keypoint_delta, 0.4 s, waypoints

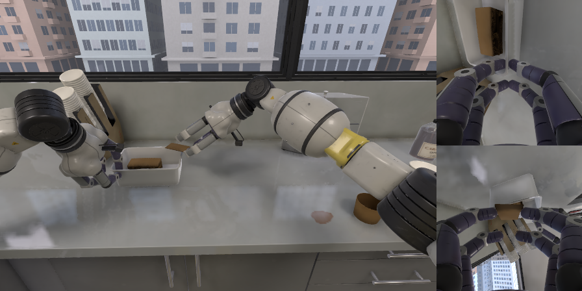R -122 366 724, -78 61 16, -28 -11 -95, 50, tips 30 -38 213, 29 37 212, -29 27 208, -29 -27 208. L -386 429 619, -4 82 57, 5 57 -82, 2, tips 29 10 235, 29 -17 234, -29 -11 234, -29 9 234. Camera 508, 0 46 89, 100 0 0

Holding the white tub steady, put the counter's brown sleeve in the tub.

R387505490500492502497492535t500507497i502489495m500500500r500500500 L500500500500497504500502496t500493497i500511495m500509496r500491496
